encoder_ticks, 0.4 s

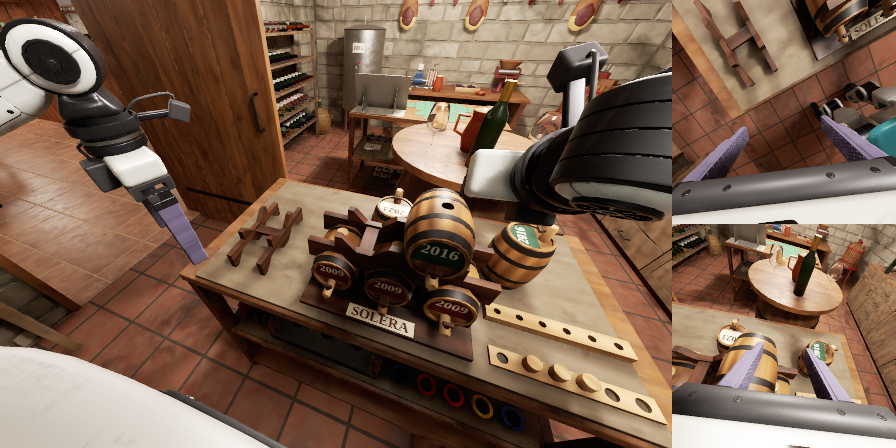R joints 95 30 -74 124 49 -106 79, 523 -109 348, 80 -8 -60, -2 -100 9, 72. L joints 102 86 -77 122 105 -111 18, 320 390 268, 0 0 -100, -34 -94 0, 128. Torso joints 399. Base. Head 20 42. Camera 149 29 555, 70 25 -67, 34 -94 0
3128,2395,1202,3457,2603,841,2952,72,3206,3027,1176,3433,3238,790,2257,128,399,0,0,2048,2275,2526

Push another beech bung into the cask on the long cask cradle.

3111,2570,1143,3436,2696,948,2821,36,3211,3023,1180,3429,3243,781,2259,128,395,0,0,2048,2275,2526
